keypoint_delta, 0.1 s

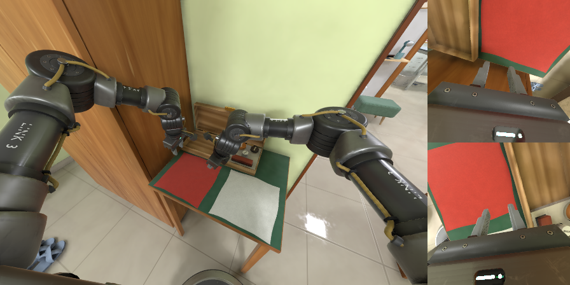R -5 512 439, -26 90 35, 52 -17 84, 40. L -176 490 506, -10 96 25, -44 18 -88, 40. Base. Camera 615, 0 66 75, 100 0 0

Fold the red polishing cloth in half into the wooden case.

R486518487493499480485507485 L493537500492497490489507483 B500500500
